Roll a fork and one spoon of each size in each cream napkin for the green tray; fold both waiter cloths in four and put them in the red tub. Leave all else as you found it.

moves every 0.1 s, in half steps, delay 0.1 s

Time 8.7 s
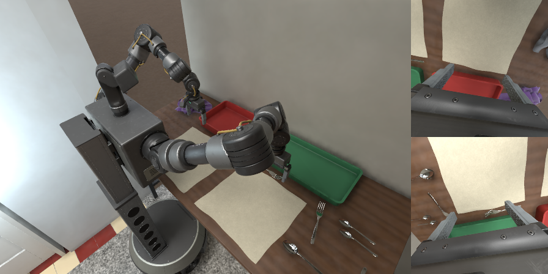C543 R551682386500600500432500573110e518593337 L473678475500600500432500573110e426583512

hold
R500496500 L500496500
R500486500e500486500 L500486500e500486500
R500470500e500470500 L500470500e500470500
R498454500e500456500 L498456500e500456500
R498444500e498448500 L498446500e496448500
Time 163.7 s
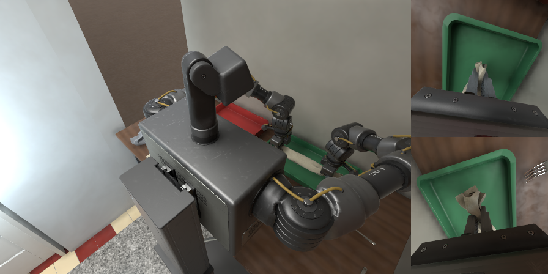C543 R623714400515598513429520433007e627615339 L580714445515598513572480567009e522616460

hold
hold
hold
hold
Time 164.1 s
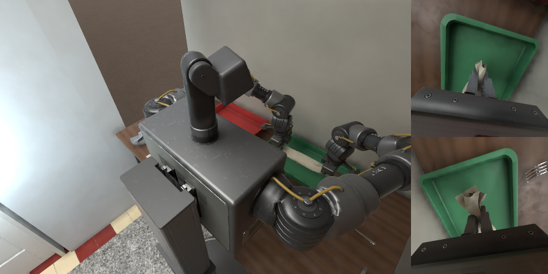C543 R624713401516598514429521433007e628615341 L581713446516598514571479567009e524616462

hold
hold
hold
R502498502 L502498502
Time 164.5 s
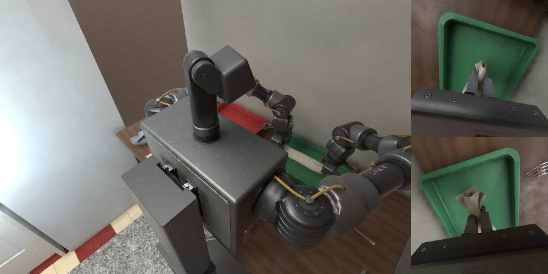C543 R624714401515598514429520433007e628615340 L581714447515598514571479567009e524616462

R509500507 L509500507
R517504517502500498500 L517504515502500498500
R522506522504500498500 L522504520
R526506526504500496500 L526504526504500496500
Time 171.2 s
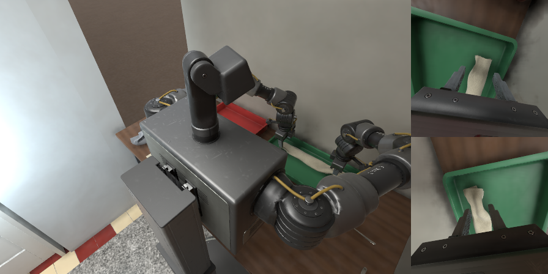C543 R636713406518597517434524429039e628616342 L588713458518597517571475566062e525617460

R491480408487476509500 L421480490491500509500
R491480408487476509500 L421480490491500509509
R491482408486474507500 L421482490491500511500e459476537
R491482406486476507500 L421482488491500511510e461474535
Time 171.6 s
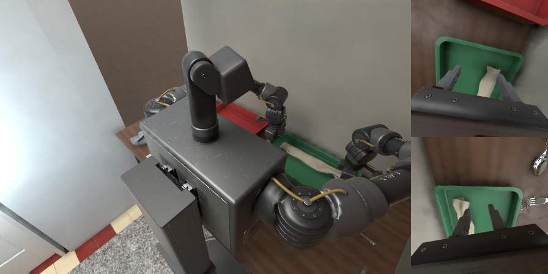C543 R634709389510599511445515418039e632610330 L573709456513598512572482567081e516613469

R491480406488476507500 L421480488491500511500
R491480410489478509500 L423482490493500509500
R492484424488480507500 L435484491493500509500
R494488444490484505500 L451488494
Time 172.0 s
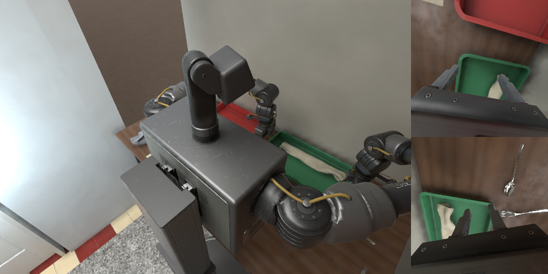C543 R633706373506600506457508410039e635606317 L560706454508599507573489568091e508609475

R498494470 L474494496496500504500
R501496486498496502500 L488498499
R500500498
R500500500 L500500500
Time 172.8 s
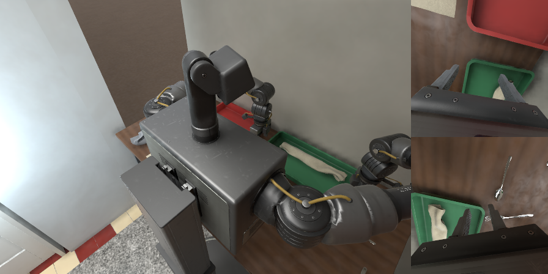C543 R632705366502600502463503407039e635604312 L554705453505600505573493568091e504608478

B458500500
B447500500
B440500500
B437500500
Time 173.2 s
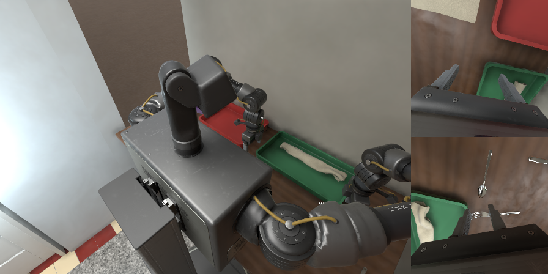C543 R619705353502600502463503407039e624604301 L540705441505600505573493568091e493608467

B438500499
B444500499
B452500500
B465500500
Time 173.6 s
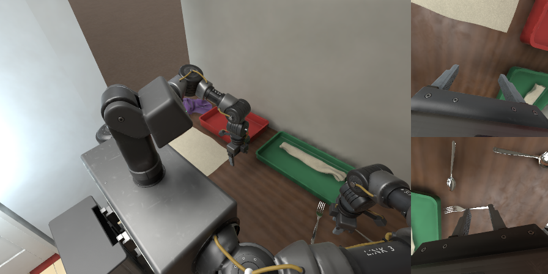C543 R602704338503600502463503407039e606604284 L524705425505600505573493568091e475608450

B479500500
hold
hold
hold
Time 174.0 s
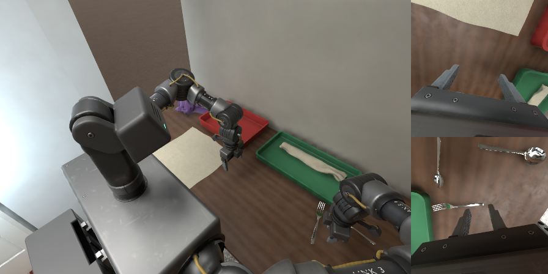C543 R595704331503600503463503407039e598604277 L516704418505600505573493568091e468608444

hold
hold
hold
hold
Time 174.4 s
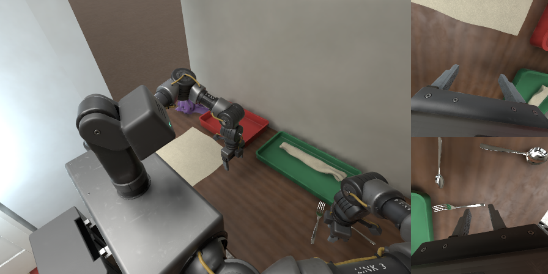C543 R595704331503600502463503407039e599604278 L517704419505600505573493568091e468608444

hold
R504504496500496500500 L496504504500500500503
R505504488500490500500 L484506507500500500504
R508506473500480500500 L469510512
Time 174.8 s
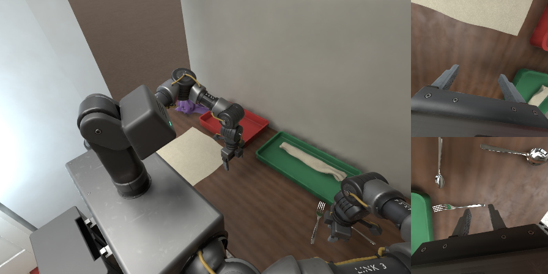C543 R596705331503600502464503407039e599604277 L517705419505600505573493568093e468608444

R512510467498472500497 L461512517498500502503
R515514461498466500500 L454518524
R517516459498462500500 L452520526498500502500
R517514457500462500500 L450522526498500502500
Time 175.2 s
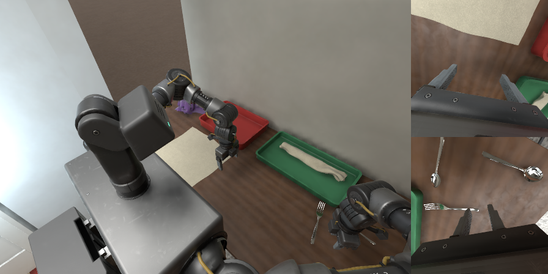C543 R598707325502600502482502402036e599605273 L509708423504600504573494568098e462609447

R517514457500462500500 L450518524498500502505
R517514457498462500500 L448518526498500502500
R517514457498462500500e499516462 L450518526498500502500
R517516457498462502500 L450522528498500502500
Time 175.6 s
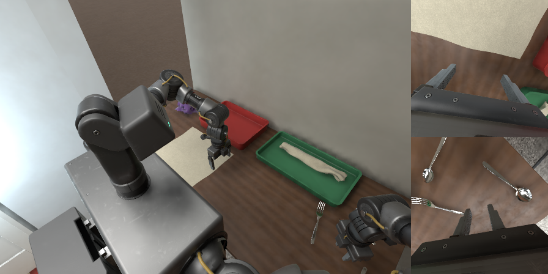C543 R601710317501600501507501400036e599606266 L500711427503600503573496568103e454612451

R519516456500464502497 L452520526496500502505
R519516456498464500497e497512462 L450520524e457506513
R517514455498464500500e497520460 L448518524498498502500
R517514457498462500500 L448520524498498502500
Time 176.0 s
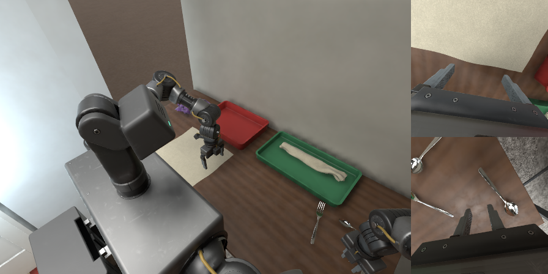C543 R604712310500600501528501404036e599609259 L492715432501600501573498568108e445614455

R517514457500462500500 L450520526
R515516461500464500500 L454522524498500502500
R513520463498466500500 L459526521
R510524469498468500500 L467532517
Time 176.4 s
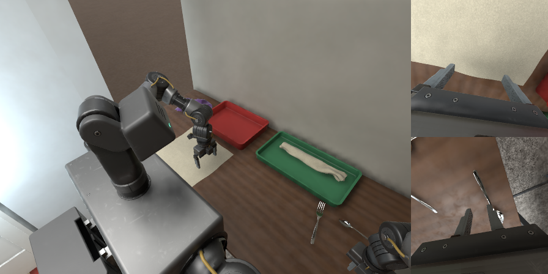C543 R607715301500600500552500415033e598611252 L482719437500600500573500569108e436615457

R508526477500470500500e495520482 L475538512
R505526486500476500500e495524484 L481540507
R503526488500482500500e497522492 L488538505
R502524494500490500500e500510504 L494532502500500500500
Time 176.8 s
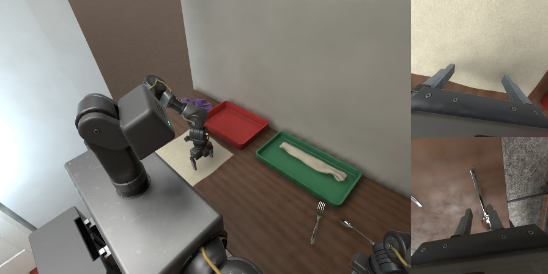C543 R609720297500600500567500426033e597614249 L477726439500600500573500569108e432619457

R500520496500494500500e500510502 L498526500
R500512502e500506504 L498516500
R500510500 L500512500
hold
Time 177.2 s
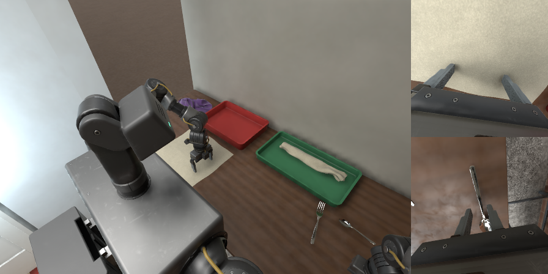C543 R609724296500600500570500428033e597617250 L477731439500600500573500569108e432623457

hold
hold
L498500500
L498502500
L500504500
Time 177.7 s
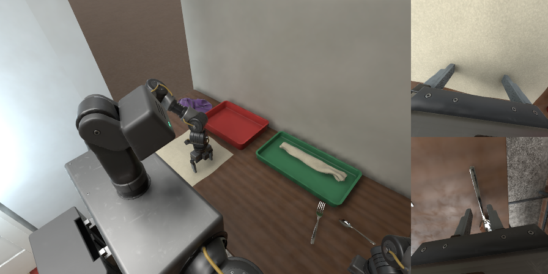C543 R609724296500600500570500428033e597617250 L477731439500600500573500569108e432623457

L500504500
L500504500
L500504500
L500504500
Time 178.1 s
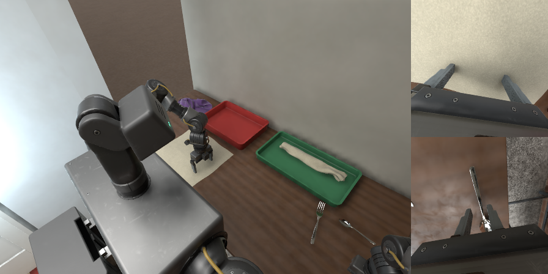C543 R609724296500600500570500428033e597617250 L477732439500600500573500569108e432624457

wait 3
R500500500
L502504496
L506504494
L511504487
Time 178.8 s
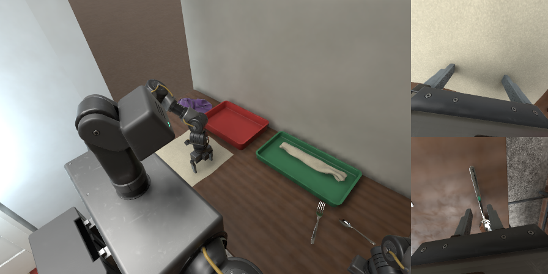C543 R609724296500600500570500428033e597617250 L477732439500600500573500569108e432624457

L517504483
L522504476
L526504472
L530504468
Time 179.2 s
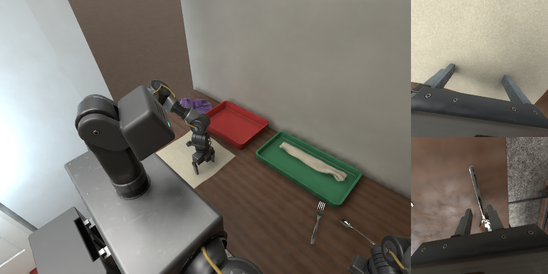C543 R609724296500600500570500428033e597617250 L480732436500600500573500569108e435624456

L533504463
L537504459
L539504457
L541504457
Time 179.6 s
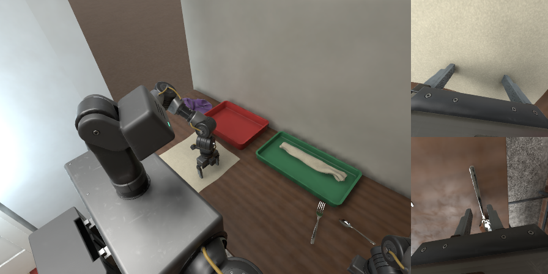C543 R609724296500600500570500428033e597617250 L486732429500600500573500569108e442626454

L539504457
L539504457
L539504457
L539504459
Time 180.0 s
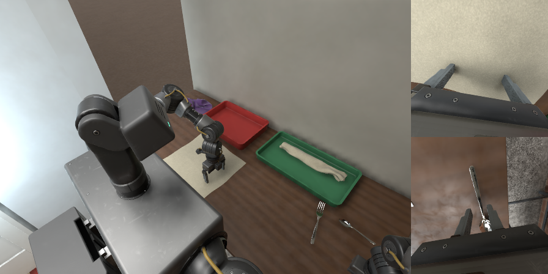C543 R609724296500600500570500428033e597617250 L492732422500600500573500569108e451628451

L539504459
L539504457
L539504457
L539504457
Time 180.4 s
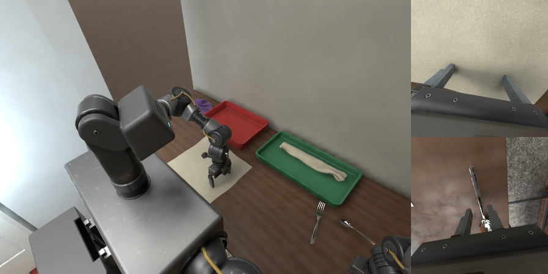C543 R609724296500600500570500428033e597617250 L499732415500600500573500569108e459630446

L539504459
L539504457
L539504457
L537504457
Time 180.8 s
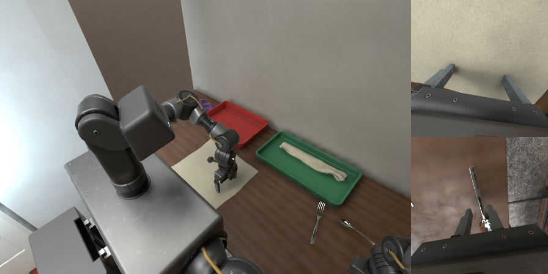C543 R609724296500600500570500428033e597617250 L507732406500600500573500569108e467631441

L535504461
L528504470
L520504478
hold
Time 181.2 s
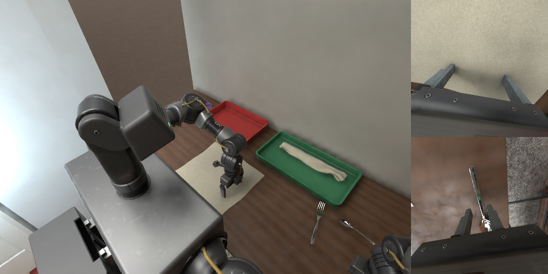C543 R609724296500600500570500428033e597617250 L513732400500600500573500569108e474633436

L504504496
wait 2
L502504496
L505504492
L513504485
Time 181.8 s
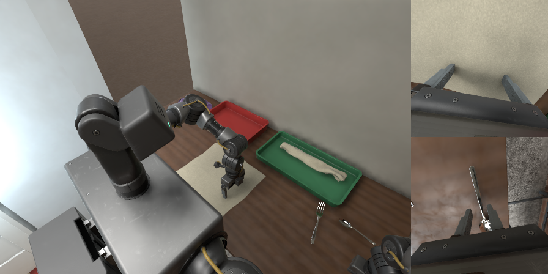C543 R609724296500600500570500428033e597617250 L514732399500600500573500569108e475633435

L520504476
L530504468
L535504461
L541504457
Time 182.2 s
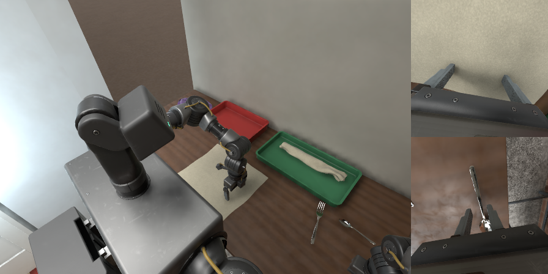C543 R609724296500600500570500428033e597617250 L517732396500600500573500569108e479633432

L539504457
L541504457
L541504457
L541504457
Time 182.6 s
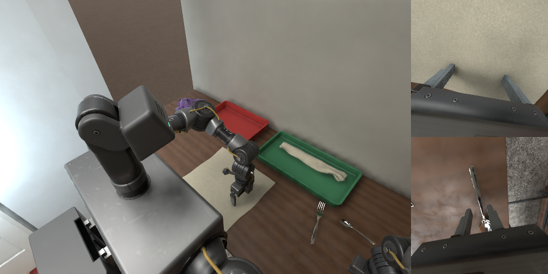C543 R609724296500600500570500428033e597617250 L525732388500600500573500569108e485635424

L541504455
L539504455
L539504455
L539504455
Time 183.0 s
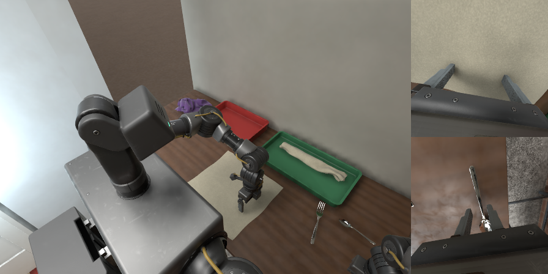C543 R609724296500600500570500428033e597617250 L532732380500600500573500569108e492636416

L541504457
L541504457
L541504457
L541504455
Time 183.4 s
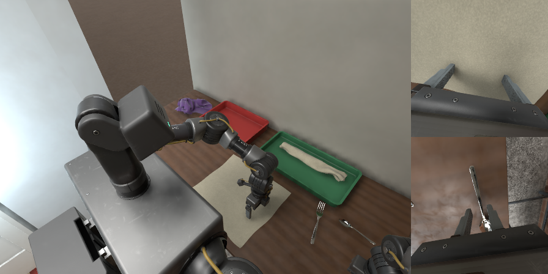C543 R609724296500600500570500428033e597617250 L539732372500600500573500569108e497636406

L539504457
L537504459
L533504463
L528504468
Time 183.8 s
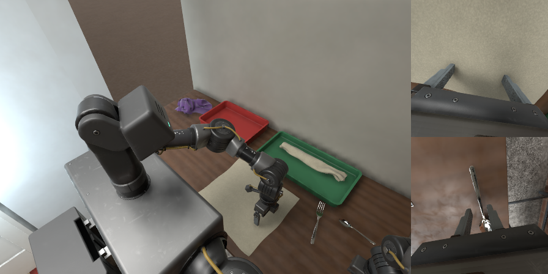C543 R609724296500600500570500428033e597617250 L547732364500600500573500569108e502637395

L518504477
L511504485
L506504494
hold
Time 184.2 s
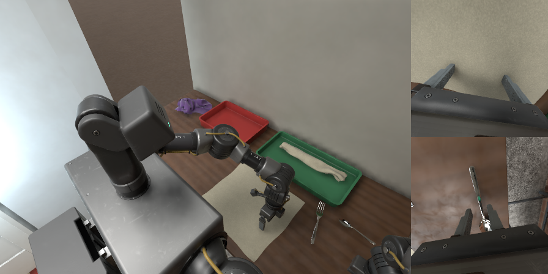C543 R609724296500600500570500428033e597617250 L551732360500600500573500569108e504637388

hold
R500504500 L502498500
R500508498 L500492500
R500514498 L500482502
R500518496 L498472504
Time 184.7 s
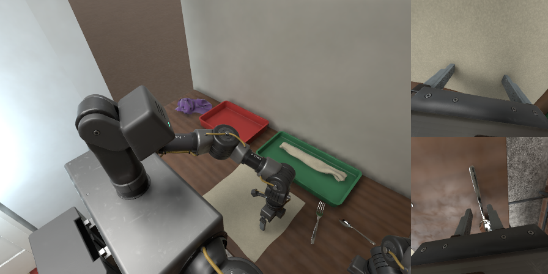C543 R609725296500600500570500428033e597617250 L551731359500600500573500569108e504636388

R500522496 L496464506
R500522496500502500495 L494462506500500500495
R502520498 L493462517
R500518498 L488466531500500500495
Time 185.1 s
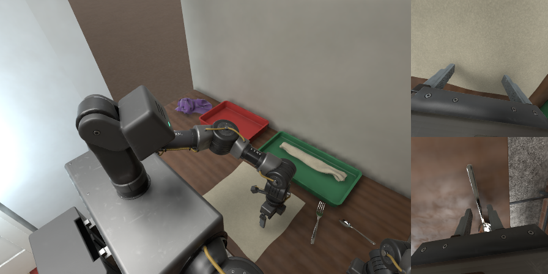C543 R609728296500600500570500428033e597619251 L551726360500600500573500569108e504633391

R500512498 L480470556500500500495
R500506498500500498495 L472476576
L467480593500500502495e466468583
R498500500500500500495 L463480599e464458583
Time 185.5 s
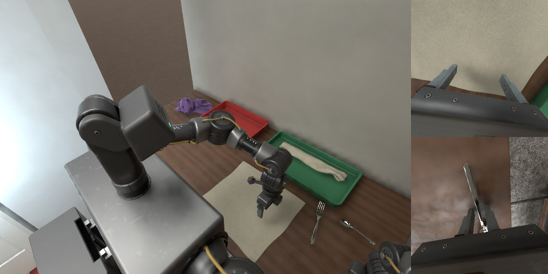C543 R609731295500600500569500428023e597621251 L547720369500600500573500569098e501629402

L463480601500500502495e460458581
R500500500500500500495 L463480599
L463480601498500500495
R500498502500500500496 L463482601
